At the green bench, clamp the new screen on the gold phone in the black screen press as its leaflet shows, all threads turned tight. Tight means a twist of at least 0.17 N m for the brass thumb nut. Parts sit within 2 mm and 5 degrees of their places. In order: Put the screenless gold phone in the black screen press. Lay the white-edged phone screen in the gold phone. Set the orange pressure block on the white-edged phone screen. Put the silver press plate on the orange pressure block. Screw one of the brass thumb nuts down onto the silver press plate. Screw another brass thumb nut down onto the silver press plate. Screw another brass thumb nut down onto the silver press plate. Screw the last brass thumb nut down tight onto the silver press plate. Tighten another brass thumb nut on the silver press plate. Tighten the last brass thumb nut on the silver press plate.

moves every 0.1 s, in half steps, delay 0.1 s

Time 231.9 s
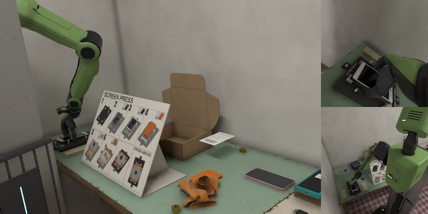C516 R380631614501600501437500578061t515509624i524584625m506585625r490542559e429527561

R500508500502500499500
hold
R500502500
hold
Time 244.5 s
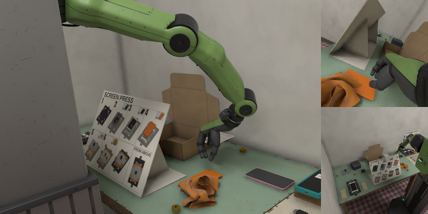C516 R525621499479597489441497581014t515532625i524561625m506561625r490540566e510520470

R500506500
hold
hold
hold
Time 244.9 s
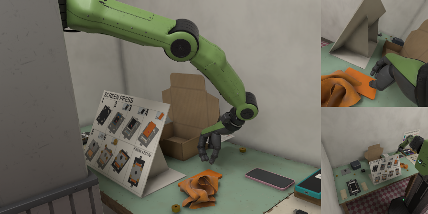C516 R525623499479597488440496580014t515532625i524561625m506561625r490540566e510524471

hold
hold
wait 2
R503514495503500495500
R506530492508502488500
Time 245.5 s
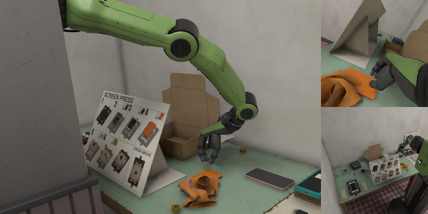C516 R525623499479597489440496580014t515532625i524561625m506561625r490540566e510524470

R505536493509502485500
R500534497507500486500
R497530500505500488500
R498526501504500489500
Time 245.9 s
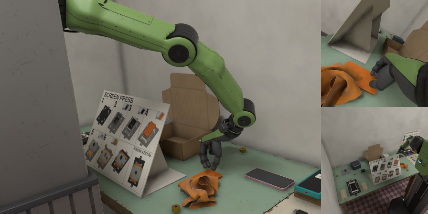C516 R526629498487599494441497581014t515532625i524561625m506561625r490540566e508527468

R500522500504500492500
R499518498503500495500
R499512498502500496500
R501508502502500496500
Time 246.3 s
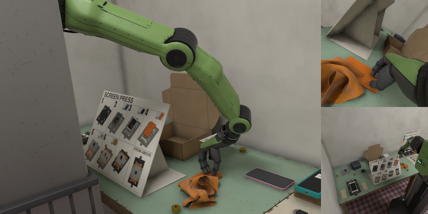C516 R526634498493600497441499581014t515532625i524561625m506561625r490540566e507529466

R507508505502500496500m500501501
R515510511503500495500t499499500
R518508516505500493500t497499500
R520508517506500495500
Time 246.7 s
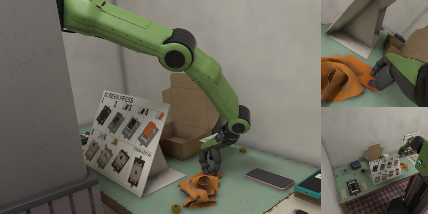C516 R528634499497600498441500581012t519534624i524561625m506560624r490540566e507530467

R520508517505500493500t494497501i500501501
R520508517505500493500t493496501m500502501
R521508516504502492500
R521508516505502493500t493495501i500502501m500502501
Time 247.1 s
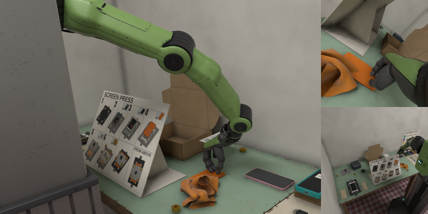C516 R532634502501600501441500581011t517535624i524560625m506561625r490540566e506531468

R521508516504500492500i500503501
R520508515504500492500t495495501i500504501
R521508516504500492500t497495501
R521508516505500491500i500505501
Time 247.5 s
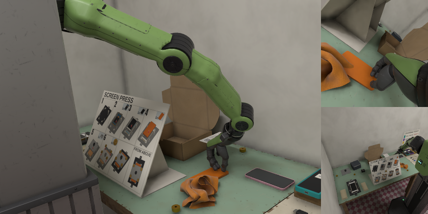C516 R535634505506600503441501581013t512532624i523559625m506562626r490540566e506533470

R521508516504500489500t500497501i500506502
R519508513502502490500i501506502m500499500
R513508510502502493500t502499500i501507502m500499499
Rt503502499
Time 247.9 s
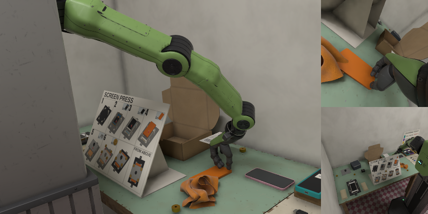C516 R540634508511599506441502581017t511529625i523559624m506562626r490540566e505534472

Rt503503499i501508502
Ri501508503
Ri501509503
R499506498
R499502498498500501500
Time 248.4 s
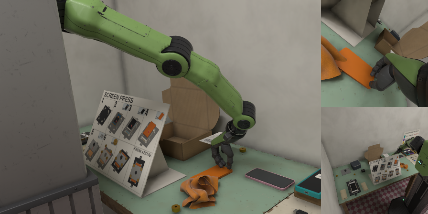C516 R540634508512599506441502581014t515532624i523559625m506562625r490540566e505535472

R495494497495500507500i502509502
R489484496493500514500t500496500i501513501m500504500
R480472491491500520500t500488500i500518499m500513500
R469466484489498525500t500480500i499516498m500520500
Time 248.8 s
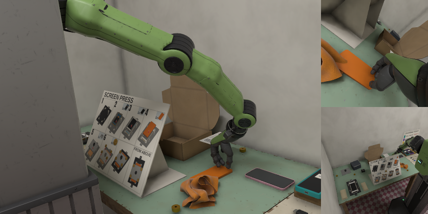C516 R539632508508600504441501581020t515531624i525569627m506563625r490540566e506532472

R461472478489498525500t500475500i499517499m500523500
R461482478489500522500t500479500i500513500m500520500
R470490483491500515500m500512500
R481494490496500508500
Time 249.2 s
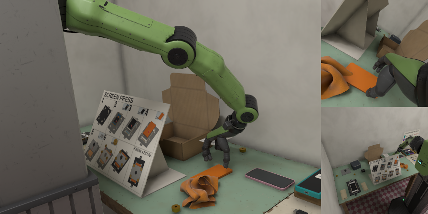C516 R531627503490599496441497581074t515502625i524592626m506591625r490540566e508527471

R491496495498500504500
R496498498
hold
hold
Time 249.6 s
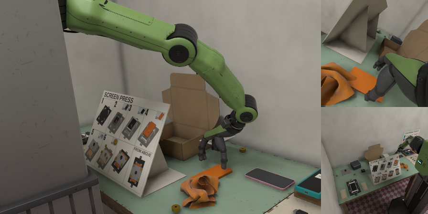C516 R529626502487599494441497581080t515499624i524593626m506594625r490540566e509527471

R492502496500500500500
R486506493498500501500
R488518495500500497500
R493530498504500492500
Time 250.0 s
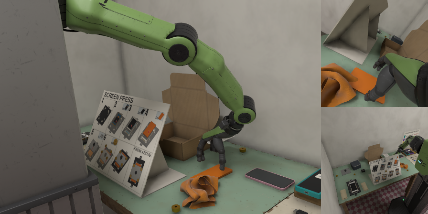C516 R527627501487599494441497581080t515499624i524593626m506594625r490540566e509526470

R497534500505500488500
R499532498507500486500
R499526498507500489500
R499520498504502492500
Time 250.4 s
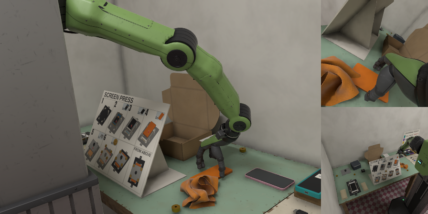C516 R527634501495600498441499580080t515499624i524593626m506594625r490540566e508529468

R499512498503502495500
R498508501
hold
hold
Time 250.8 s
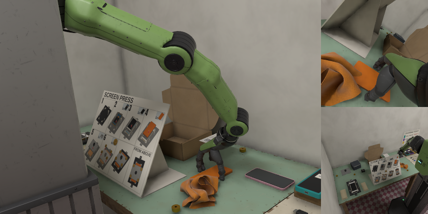C516 R527636501498600500441499581080t515499624i524593626m507593625r490540566e506531467

Rt500504500i500497500m500495501
Rt500512500i500490500m500488501
Ri500490500
Rt500502500i500501500m499499500
R500504497t501504501i500501500m499499500r500500498
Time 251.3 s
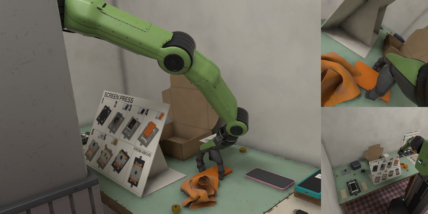C516 R527636502498600500441498581067t515505624i524586626m507588626r490540566e506531467

Rt501505501r500500497
Rt501506500i500497500m500496500r500500497
Rr500500497
Rr500500497
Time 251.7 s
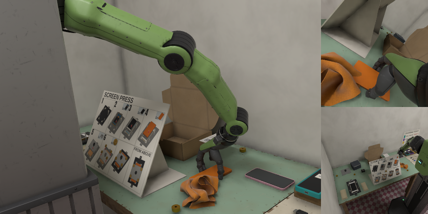C516 R527636501498600500441499581067t515507625i524587626m507589625r490540563e506531467

hold
Rt500506500i499497500r500501497
hold
R500502500
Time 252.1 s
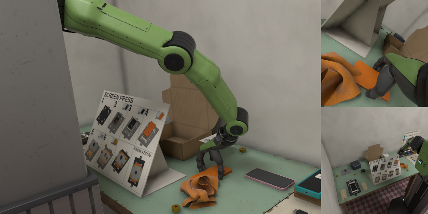C516 R527636501498600500441499581066t515507624i524587626m507588625r490541559e506531467

R504500502500500500500
R511498507
R517496512500500497500
R521492516502500496500
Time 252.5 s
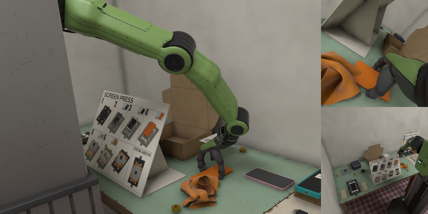C516 R528636502499600500441499581065t515507624i523587626m507587625r490541559e506531468

R521490516503500495500
R517486514
R515482511
R512476508497500503500
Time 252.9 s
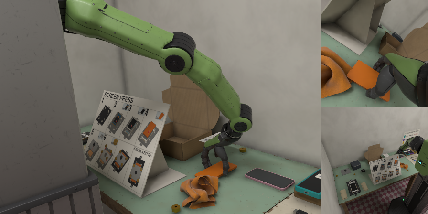C516 R533634505501600501441499581065t515507624i523587626m507587626r490541559e506532470

R507472505495500507500
R500468500495500512500
R497468497494500515500
R497476497
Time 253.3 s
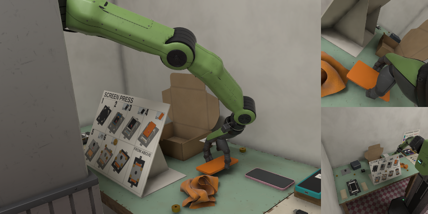C516 R534629506497600499441499581065t515507624i523587626m507587626r490541559e508529472

hold
hold
R500500500500500500500
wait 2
Rt499506500i501497500m499496499r500501499
hold
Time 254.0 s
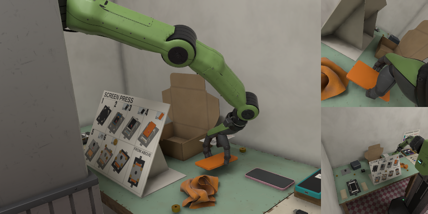C516 R534626506492600497441498581065t515507624i523587626m507587626r490541559e508527473

R500492500
R500478500e501480502
R500462500e501462502
R499450498e501452502
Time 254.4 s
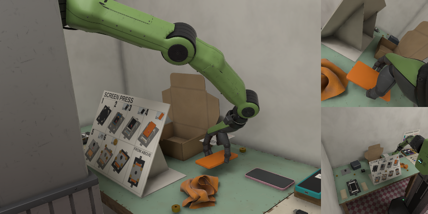C516 R534623506492600497441498581065t514507624i524587626m506587625r490542558e508526473

R496440498e503446503
R497442500e503448503
R497446500e501450502
R499450498e500452500
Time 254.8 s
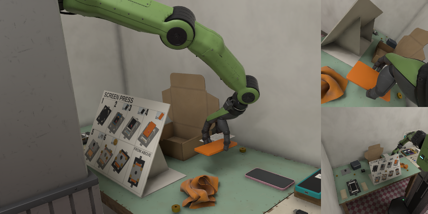C516 R534612506491600497440498580065t514507624i524587626m506587625r490542558e508515473

R499448498e501452502
R496448498e501452502
R496448498e501452502
R497452500e500454500
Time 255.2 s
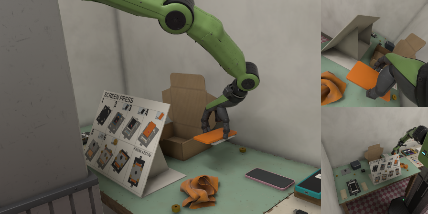C516 R534602506491600497440497580065t514507624i524587626m506587625r490542558e508505473

R497462500t501507500i499497500m500497500e497458497
R497478500
hold
hold
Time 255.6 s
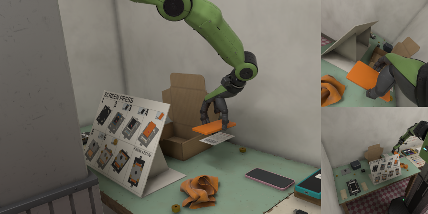C516 R533596506492600497441498581065t514507624i524587626m506587625r490542558e508497473

hold
hold
hold
R499498498 B502500501
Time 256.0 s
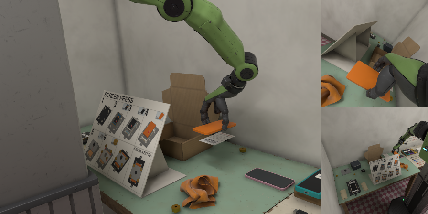C516 R534596506492600497441498581065t514507624i524587626m506587625r490542558e508497473

B509500502
B520500505
B532500509
B542501514
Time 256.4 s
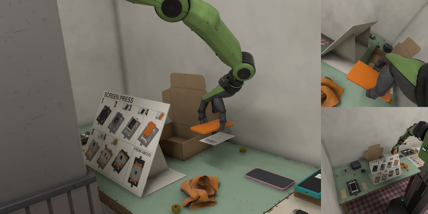C516 R531596510492600497441497580065t514507624i524587626m506587625r490542558e506497476

B551501516
B558501516
B564501516
B568501519
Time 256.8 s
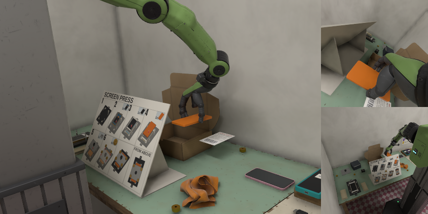C516 R515596534492600497437498578065t514507624i524587626m506587625r490542558e494497497

B571501519
B571501519
B570502519
B567501518
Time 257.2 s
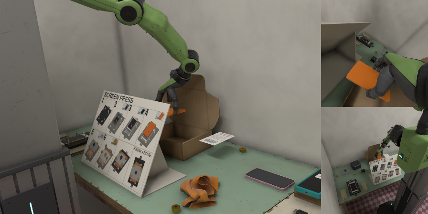C516 R493596565492600496433498574065t514507624i524587626m506587625r490542558e474497525

B563501515
B556501514
B548501514
B539501509
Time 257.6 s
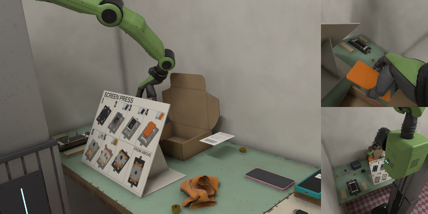C516 R473596590493600496429498571065t514507624i524587626m506587625r490542558e455497550

B529500506
B518500503
hold
hold
